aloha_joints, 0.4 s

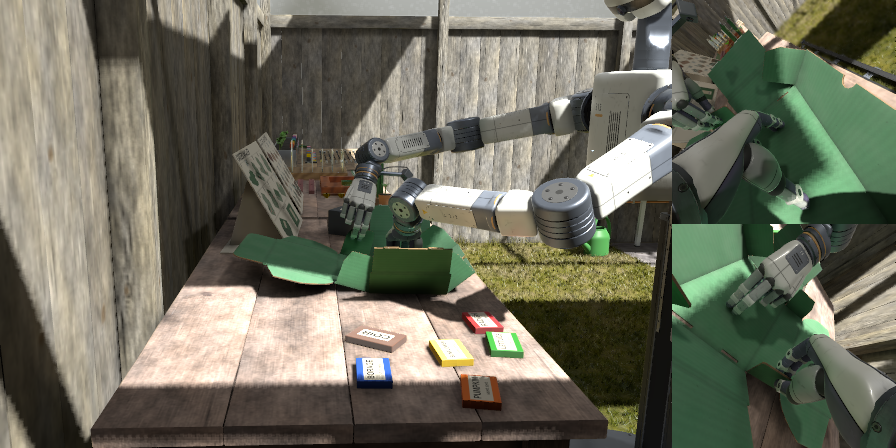R joints 74 35 -82 67 105 -53 -69, 673 -151 71, 26 -3 -97, 8 100 -1, 0, tips 14 39 124, 23 52 124, 6 52 125, -10 40 64, -21 40 58. L joints 59 21 -69 72 91 -64 -56, 563 0 14, 1 -3 -100, 8 100 -3, 96, tips 16 14 123, 23 -106 124, 7 -109 125, -10 -40 66, -21 -39 60. Torso joints 659. Base. Camera 789 1378 428, -4 -98 -21, -100 4 0
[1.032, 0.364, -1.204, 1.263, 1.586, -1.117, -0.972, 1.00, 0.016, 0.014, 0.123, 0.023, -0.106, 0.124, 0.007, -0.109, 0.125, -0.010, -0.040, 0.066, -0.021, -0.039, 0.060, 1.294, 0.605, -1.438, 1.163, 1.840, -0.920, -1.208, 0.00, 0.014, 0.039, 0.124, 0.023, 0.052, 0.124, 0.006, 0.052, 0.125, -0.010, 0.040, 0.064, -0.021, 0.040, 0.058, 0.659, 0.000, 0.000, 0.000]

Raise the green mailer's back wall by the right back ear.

[1.028, 0.348, -1.224, 1.228, 1.571, -1.126, -0.978, 0.95, 0.014, 0.001, 0.126, 0.023, -0.105, 0.124, 0.006, -0.091, 0.128, -0.010, -0.040, 0.066, -0.021, -0.039, 0.060, 1.280, 0.740, -1.474, 1.449, 1.713, -0.802, -1.044, 0.00, 0.019, 0.070, 0.108, 0.020, 0.040, 0.119, 0.005, 0.036, 0.117, -0.010, 0.040, 0.059, -0.021, 0.040, 0.055, 0.658, 0.000, 0.000, 0.000]
